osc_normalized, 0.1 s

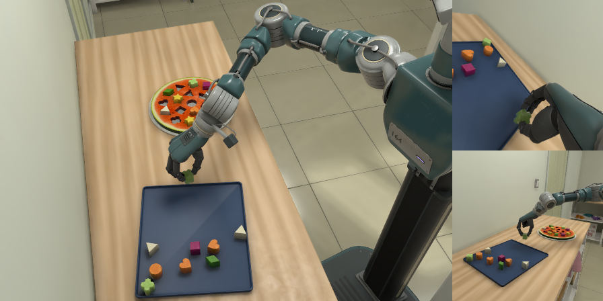R 525 -298 93, 1 0 -100, 100 -5 1, 20, tips 15 29 124, 24 63 125, 7 64 125, -10 42 56, -22 42 51. Base. Camera 803 465 1067, -31 -60 -74, -89 46 0

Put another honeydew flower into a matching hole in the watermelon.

[-0.081, -0.120, 0.001, 0.005, 0.004, -0.083, 0.90, 0.000, 0.000, 0.000, 0.000, 0.000, 0.000, 0.000, 0.000, 0.000, 0.000, 0.000, 0.000, 0.000, 0.000, 0.000, 0.000, 0.000, 0.000]
